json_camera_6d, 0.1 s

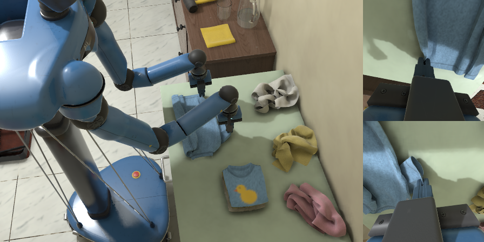R 202 32 1604, 12 57 81, 98 -17 -2, 2. L 91 -128 1739, 12 57 81, -98 18 2, 3. Base. Camera 2172, -5 -58 -81
{"right": {"position": [0.202, 0.032, 1.604], "rotation": [-0.128, -0.800, 0.586, 0.985, -0.173, -0.021], "gripper": 0.002}, "left": {"position": [0.091, -0.128, 1.739], "rotation": [0.132, 0.802, -0.583, -0.984, 0.175, 0.018], "gripper": 0.003}, "base": [0.000, 0.000, 0.000]}

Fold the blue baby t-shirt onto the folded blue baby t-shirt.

{"right": {"position": [0.192, 0.024, 1.588], "rotation": [-0.129, -0.800, 0.586, 0.973, -0.216, -0.082], "gripper": 0.000}, "left": {"position": [0.088, -0.132, 1.732], "rotation": [0.132, 0.801, -0.583, -0.975, 0.211, 0.068], "gripper": 0.000}, "base": [0.000, 0.000, 0.000]}
